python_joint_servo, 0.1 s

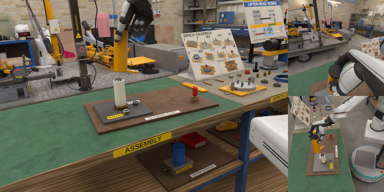R joints -52 16 92 -54 45 96, 565 529 310, 16 49 -85, 95 -32 0, 47, tips 22 31 177, 33 99 178, 9 100 178, -15 61 80, -31 59 72. Torso joints 557. Camera -361 513 386, 94 -6 -34, -8 -100 -5
arm.servo_j([-0.909, 0.281, 1.610, -0.951, 0.792, 1.671])
arm.gripper.move(0.047)
arm.move_thumb(0.022, 0.031, 0.177)
arm.move_index(0.033, 0.099, 0.178)
arm.move_middle(0.009, 0.100, 0.178)
arm.move_ring(-0.015, 0.061, 0.080)
arm.move_little(-0.031, 0.059, 0.072)
torso.move(0.557)

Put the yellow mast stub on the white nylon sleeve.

arm.servo_j([-0.978, 0.326, 1.539, -1.084, 0.997, 1.802])
arm.gripper.move(0.033)
arm.move_thumb(0.026, 0.060, 0.169)
arm.move_index(0.032, 0.085, 0.174)
arm.move_middle(0.009, 0.085, 0.173)
arm.move_little(-0.030, 0.059, 0.072)
